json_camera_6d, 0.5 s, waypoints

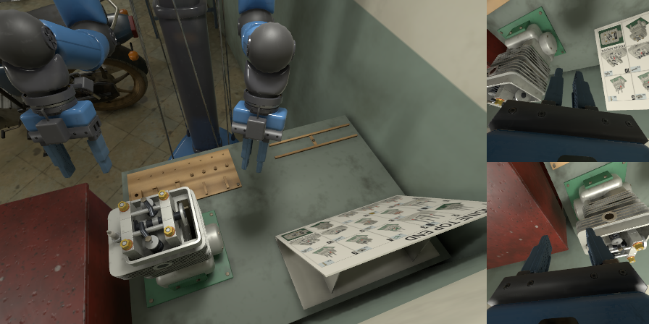R -303 9 480, 5 81 58, 99 -12 9, 60. L 20 3 521, -11 84 54, 97 20 -13, 20. Base. Camera 714, 1 -54 -84
{"right": {"position": [-0.303, 0.009, 0.480], "rotation": [-0.141, -0.568, 0.811, 0.989, -0.119, 0.089], "gripper": 0.060}, "left": {"position": [0.020, 0.003, 0.521], "rotation": [0.216, -0.507, 0.834, 0.971, 0.205, -0.127], "gripper": 0.020}, "base": [0.000, 0.000, 0.000]}

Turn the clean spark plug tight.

{"done": true}
